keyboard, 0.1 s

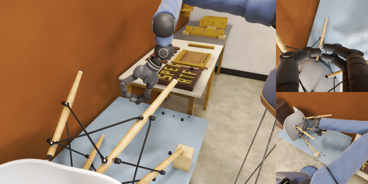R -38 522 814, -53 85 1, 85 53 -4, 1, tips 0 -13 158, 15 12 160, -15 8 159. Base. Camera 889, 0 51 86, 100 0 0

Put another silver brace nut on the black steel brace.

> a18 r11 s18 i1 q3 j1 x1
